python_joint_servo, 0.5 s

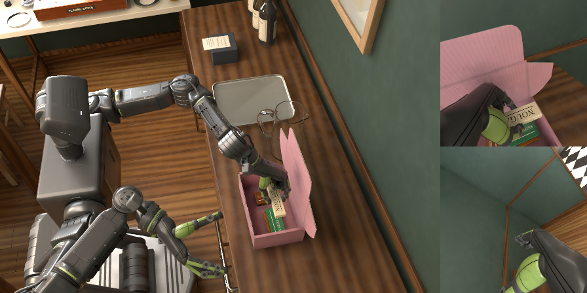R joints 16 123 24 141 -113 89 14, 388 -367 395, 100 -3 -9, -5 -94 -33, 96, tips 15 -12 123, 21 106 124, 4 106 125, -13 107 122, -28 104 102. L joints 97 3 -84 74 62 -67 88, 572 -153 160, 2 -43 -90, -100 -3 0, 16, tips 15 -26 124, 15 -68 125, 6 -45 63, -10 -43 56, -22 -42 51. Torso joints 373. Base. Camera 384 -753 1243, 4 60 -80, 99 -14 -6
right.servo_j([0.284, 2.146, 0.424, 2.453, -1.965, 1.559, 0.250])
right.gripper.move(0.096)
right.move_thumb(0.015, -0.012, 0.123)
right.move_index(0.021, 0.106, 0.124)
right.move_middle(0.004, 0.106, 0.125)
right.move_ring(-0.013, 0.107, 0.122)
right.move_little(-0.028, 0.104, 0.102)
left.servo_j([1.685, 0.044, -1.465, 1.297, 1.091, -1.169, 1.528])
left.gripper.move(0.016)
left.move_thumb(0.015, -0.026, 0.124)
left.move_index(0.015, -0.068, 0.125)
left.move_middle(0.006, -0.045, 0.063)
left.move_ring(-0.010, -0.043, 0.056)
left.move_little(-0.022, -0.042, 0.051)
torso.move(0.373)
base.move(0.000, 0.000, 0.000)

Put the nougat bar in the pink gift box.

right.servo_j([0.286, 2.148, 0.427, 2.445, -1.960, 1.557, 0.243])
left.servo_j([1.647, 0.054, -1.522, 1.316, 1.050, -1.113, 1.573])
left.gripper.move(0.001)
left.move_thumb(0.015, -0.030, 0.123)
left.move_index(0.015, -0.064, 0.124)
left.move_middle(0.006, -0.044, 0.066)
left.move_ring(-0.010, -0.042, 0.059)
left.move_little(-0.021, -0.041, 0.053)
torso.move(0.370)
